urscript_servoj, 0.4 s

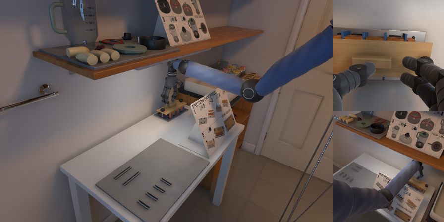R joints 33 13 19 62 -8 -97 -85, 887 -574 114, 1 -1 -100, 36 93 -1, 44, tips 0 -34 177, 15 33 178, -15 33 178. Torso joints 930. Base. Camera 523 737 732, 25 -85 -46, -95 -31 6
servoj([0.5840, 0.2286, 0.3391, 1.0845, -0.1320, -1.6911, -1.4830])
rq_move(181)
set_thumb([0.000, -0.034, 0.177])
set_index([0.015, 0.033, 0.178])
set_middle([-0.015, 0.033, 0.178])
set_torso([0.930])
set_base([0.000, 0.000, 0.0000])

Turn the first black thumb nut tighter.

servoj([0.6127, 0.1934, 0.3546, 1.0576, -0.4253, -1.6942, -2.0446])
rq_move(180)
set_middle([-0.015, 0.033, 0.179])
set_base([0.000, 0.000, -0.0001])
